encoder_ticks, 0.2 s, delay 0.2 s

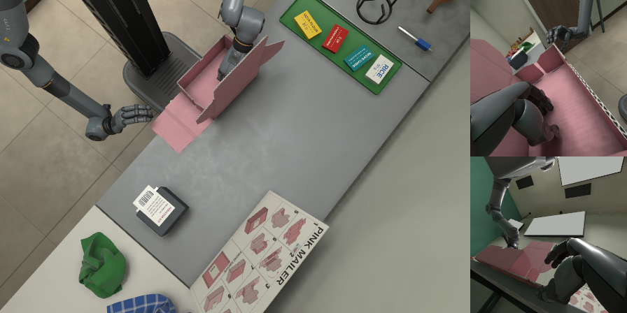R joints -10 36 -40 52 7 95 21, 351 -274 17, 65 73 -20, 14 14 98, 47, tips 17 17 124, 26 79 125, 6 81 125, -16 81 121. L joints 46 46 -78 101 71 -35 -23, 476 19 19, 1 0 -100, -14 99 0, 30, tips 18 -25 123, 26 -70 124, 6 -71 124, -15 -72 121. Torso joints 805. Base. Camera 767 -300 1011, -8 11 -99, 77 64 1
1938,2461,1597,2641,2127,3124,2281,47,17,17,124,26,79,125,6,81,125,-16,81,121,2576,2567,1157,3193,2860,1650,1783,30,18,-25,123,26,-70,124,6,-71,124,-15,-72,121,805,0,0,2048

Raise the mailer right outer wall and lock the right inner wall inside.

1955,2455,1594,2632,2128,3114,2290,51,17,13,124,27,81,125,6,81,124,-16,81,121,2571,2562,1153,3177,2870,1659,1767,32,17,-23,123,26,-71,124,6,-71,124,-15,-72,121,805,0,0,2048
